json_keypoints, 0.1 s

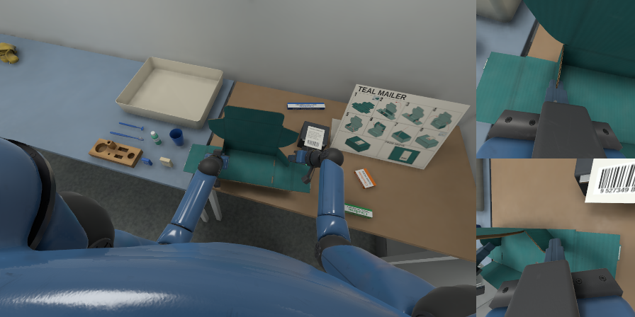R 588 -114 857, 35 49 -80, 23 -87 -43, 0. L 537 190 845, 66 3 -75, 5 -100 0, 2. Base. Camera 90 13 1671, 48 11 -87, 22 -98 0
{"right": {"points": [545.7, -172.6, 952.7, 585.5, -105.1, 861.3, 590.0, -122.6, 852.6]}, "left": {"points": [458.0, 186.0, 935.9, 537.3, 178.9, 845.5, 536.2, 200.9, 845.4]}, "base": [0.0, 0.0, 0.000]}

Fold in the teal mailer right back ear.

{"right": {"points": [521.8, -130.1, 958.0, 563.2, -76.2, 858.6, 566.8, -95.2, 851.9]}, "left": {"points": [460.2, 187.1, 928.5, 537.8, 180.6, 836.6, 536.8, 200.6, 836.6]}, "base": [0.1, 0.0, 0.000]}
